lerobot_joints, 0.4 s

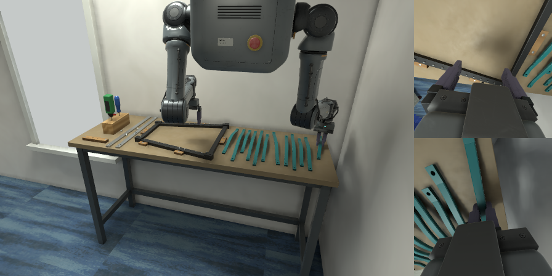R joints 0 0 23 87 0 -87 -15, 401 -394 27, 0 1 -100, -13 -99 -1, 16. L joints -29 -5 9 128 4 -99 -14, 259 294 133, 0 0 -100, 0 -100 0, 94. Torso joints 584. Base. Camera -967 -147 641, 87 24 -42, 27 -96 0
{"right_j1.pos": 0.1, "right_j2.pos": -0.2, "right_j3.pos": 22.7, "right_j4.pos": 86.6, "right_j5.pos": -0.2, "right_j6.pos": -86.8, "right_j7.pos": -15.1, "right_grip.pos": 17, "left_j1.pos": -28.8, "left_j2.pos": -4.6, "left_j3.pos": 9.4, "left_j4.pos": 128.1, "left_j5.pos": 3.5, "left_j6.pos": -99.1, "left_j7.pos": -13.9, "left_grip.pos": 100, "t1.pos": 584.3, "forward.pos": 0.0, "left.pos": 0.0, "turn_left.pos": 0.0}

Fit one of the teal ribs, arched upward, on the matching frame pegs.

{"right_j1.pos": -0.4, "right_j2.pos": -0.5, "right_j3.pos": 22.7, "right_j4.pos": 96.4, "right_j5.pos": -0.3, "right_j6.pos": -95.9, "right_j7.pos": -15.1, "right_grip.pos": 0, "left_j1.pos": -28.8, "left_j2.pos": -4.6, "left_j3.pos": 9.4, "left_j4.pos": 128.1, "left_j5.pos": 3.5, "left_j6.pos": -99.1, "left_j7.pos": -13.9, "left_grip.pos": 100, "t1.pos": 584.2, "forward.pos": 0.0, "left.pos": 0.0, "turn_left.pos": 0.0}
